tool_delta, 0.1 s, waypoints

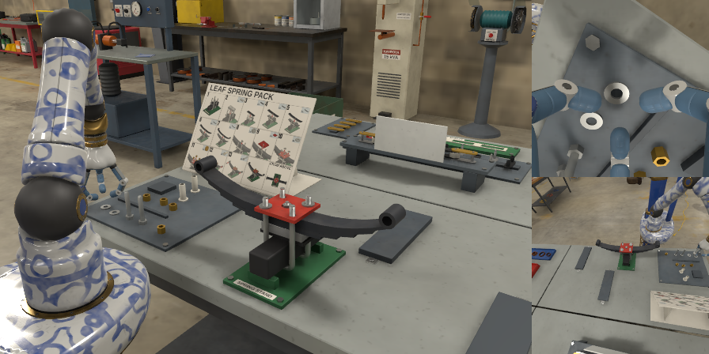R -448 540 1211, 0 100 0, 61 0 79, 36, tips 0 -26 133, 23 13 133, -23 13 133. Base. Camera 1441, -1 38 93, 100 2 0

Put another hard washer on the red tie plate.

R499498513501499500499t500500500i499500500m500500500 B500500500
